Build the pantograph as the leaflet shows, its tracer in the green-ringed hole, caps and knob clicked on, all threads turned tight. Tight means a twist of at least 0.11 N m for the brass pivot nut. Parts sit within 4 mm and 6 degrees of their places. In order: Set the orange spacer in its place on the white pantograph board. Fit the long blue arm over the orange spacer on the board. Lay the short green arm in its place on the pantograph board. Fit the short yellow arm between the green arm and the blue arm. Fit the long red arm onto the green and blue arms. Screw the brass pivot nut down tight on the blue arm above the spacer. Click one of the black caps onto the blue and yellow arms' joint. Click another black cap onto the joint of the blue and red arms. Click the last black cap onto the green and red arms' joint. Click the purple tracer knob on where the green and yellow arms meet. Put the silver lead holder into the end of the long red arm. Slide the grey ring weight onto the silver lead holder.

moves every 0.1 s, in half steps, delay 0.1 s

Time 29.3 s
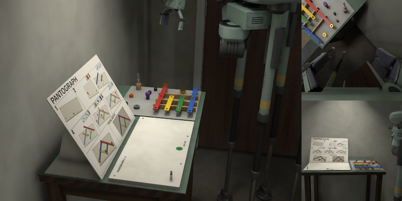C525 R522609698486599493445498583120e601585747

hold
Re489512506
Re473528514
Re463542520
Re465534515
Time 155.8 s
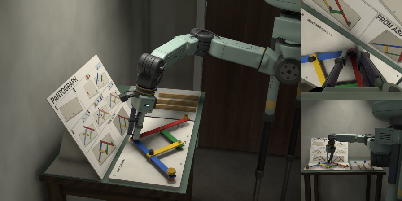C525 R484661535477597491465500594026e547603617

hold
R501476502500500500504
R503454507500502500500
R507450540500508500500
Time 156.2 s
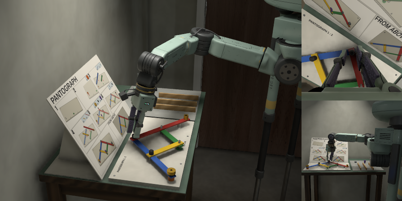C525 R484656536476597491465500594030e548601617

R513468574500514500500
R514484599500520500500
R517496607500522500500
R517502607501520497500
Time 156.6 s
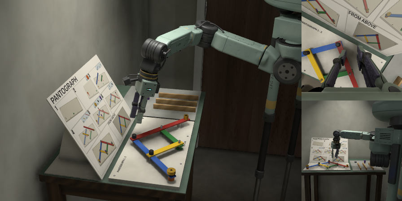C525 R486651551475597494475500597030e552598627

R517504609501520497500
R517504607500522500500e546504570
R517504609500522500500
R519504608501522497500
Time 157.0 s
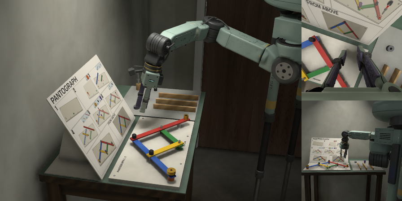C525 R490652574474597497490500600030e562597643

R518502606501522497500
R517502607500522500500
R517504607500520500500
R517504609502520499500
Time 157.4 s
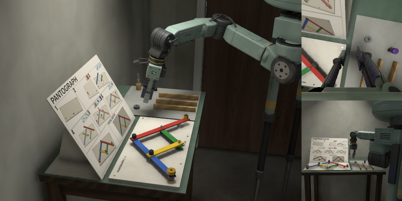C525 R494653599475597501507501600030e576598659

R518504611502522499500
R519504608500522500500
R519504608499522498500
R517502607501520497500
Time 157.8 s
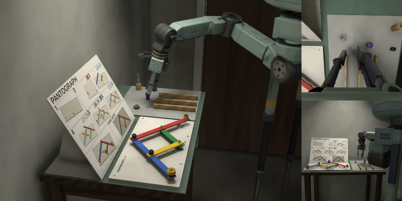C525 R498653622476597505523501597030e589598667

R516502605502520499500
R517504607500522500500
R519506608500522500500
R516512601500520500500
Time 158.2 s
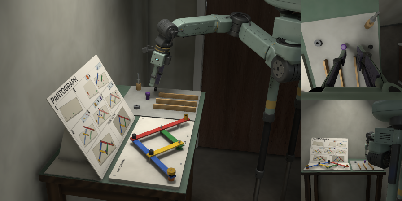C525 R502654644477597509537501593030e599599673

R513522587502518499500
R508532557502512499500
R505538526
R502524506
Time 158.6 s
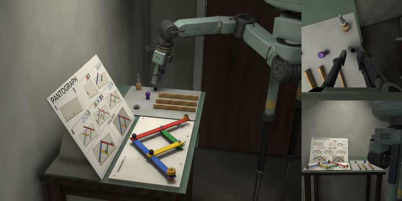C525 R503659656478597511545500589030e603601675

R501510502
hold
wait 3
R500514500
R500528500
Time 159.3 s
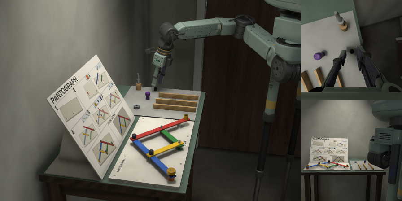C525 R504661657478597511545500589030e604603675

R500532500
R500526500
R502516499
hold
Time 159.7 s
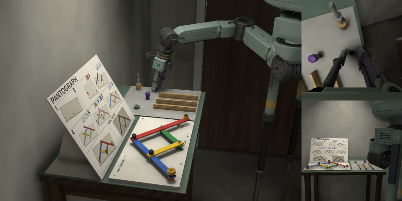C525 R504667657478597511545500589030e604605676

R500500500
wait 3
R500500500500500500470
hold
hold
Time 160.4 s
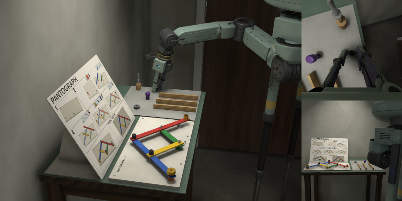C525 R504668657478597511545500589029e604606676

hold
hold
hold
hold
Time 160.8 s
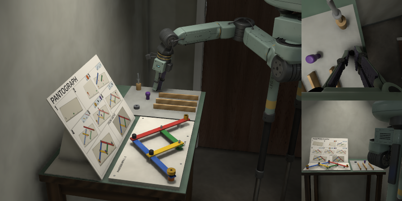C525 R504668657478597511545500589014e604606676

hold
hold
hold
R499474498
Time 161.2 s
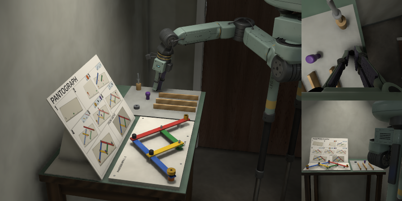C525 R504668657478597511545500589014e604606676

R501448491
R502432465500494500500
R503440435500486500500
R504460407499480498500
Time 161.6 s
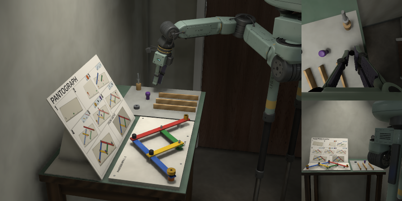C525 R504656650477597510541500591014e603600674

R503482394499476498500
R503494383500474500500e465500485
R505496387498476501500
R505494387498476501500
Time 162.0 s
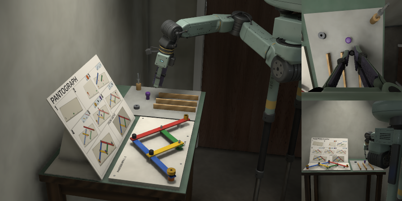C525 R505654630476597507527499596014e598598672

R505492387500476500500
R505494383500476500500
R505496387499476498500
R505494387497474499500
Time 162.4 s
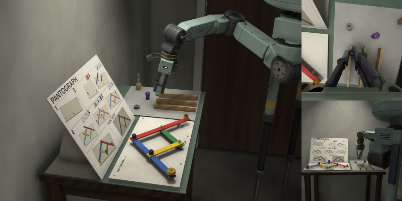C525 R506652606475597503510499599014e589596667

R505494387498476501500
R505494387498476501500
R504494385500476500500
R505494387500476500500
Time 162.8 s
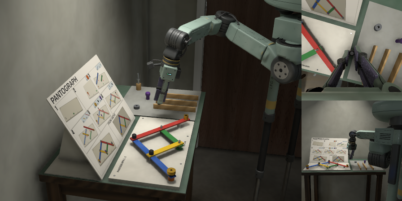C525 R507651579476597498490500599014e574594655

R505496389500476500500
R506502391498476501500
R503512401498478501500
R501526434498486501500
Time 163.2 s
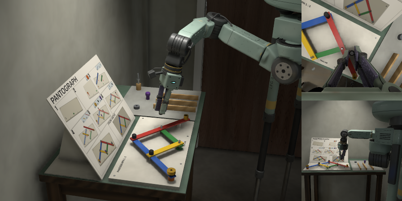C525 R508651560476597494475500597014e565594645

R501534468
R502524493498498501500
R502510499
hold
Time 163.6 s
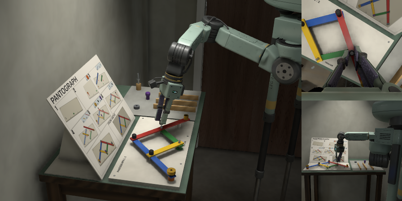C525 R508656553476597493471500596014e560596640

hold
R498506501
R498510501
R500514500
R500514500
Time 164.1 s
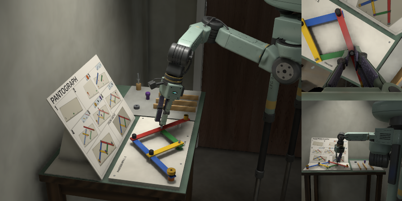C525 R508657553476597492471500596014e560597640

R500514500
R500512500
hold
hold
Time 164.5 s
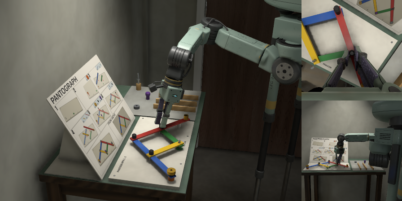C525 R508660553476597492471500596014e560598640

hold
R498506501
R498510501
R498516501
R498522501
R498526501501500497500
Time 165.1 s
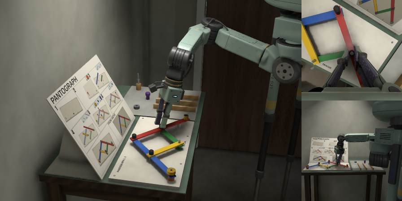C525 R508660553476597492471500596014e560598640

R498528501
R498528501
hold
R498518501
R501508502
R501500502
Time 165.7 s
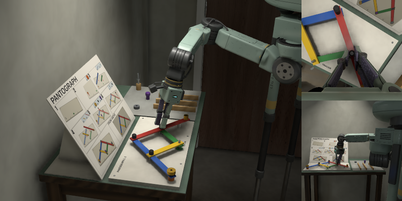C525 R508660553476597492471500596014e559599640

R501494502
R500492500
hold
hold
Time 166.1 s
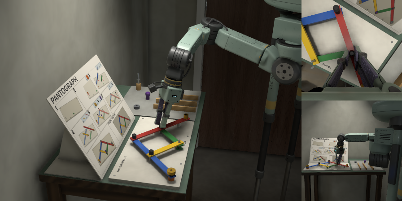C525 R508660553477597493471500596014e559598640

hold
R500504500
R500506500
hold
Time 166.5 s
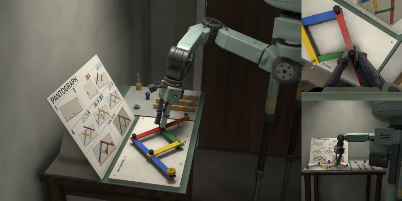C525 R508660553477597493471500596014e559598640

hold
R500500500500500500512
hold
hold
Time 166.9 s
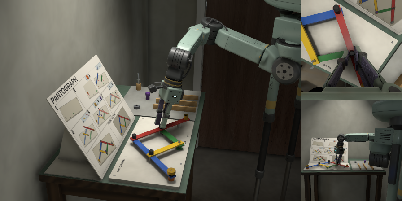C525 R508660553477597493470500596017e559598640

hold
hold
hold
R501476502500500500510
R499452509500502500500
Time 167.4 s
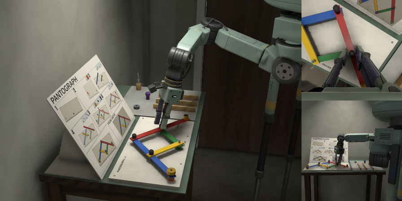C525 R508660553477597493470500596026e560597640

R493448539499508503500
R489460573499516503500
R484478600499522503500
R481490610500524504500e550506560
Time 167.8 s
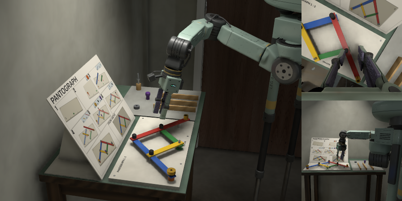C525 R506651563475597494478500598036e567594648

R482500611500524504500e552510559
R482502611501524504500
R483502613501524504500
R483500609501524504500
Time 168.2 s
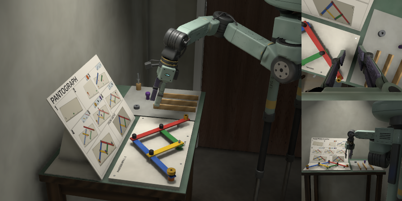C525 R503650584472596498493500600036e575595657

R481500610500524504500
R482500611501524504500
R483502613501524504500
R483502609501524504500
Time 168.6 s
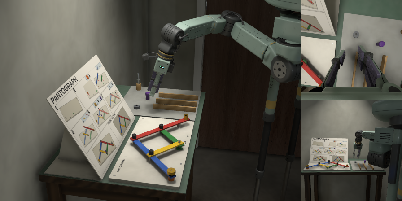C525 R499650607469595503510500599036e586596665

R482506607502522506500
R485512597502520506500
R490526564501514504500
R495534532
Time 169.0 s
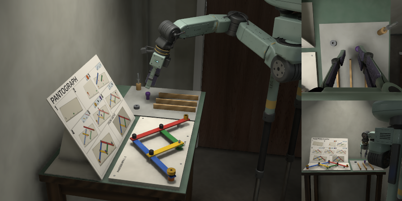C525 R496651628467594508526500597036e594598670

R498524507502502499500
R500510500
hold
hold
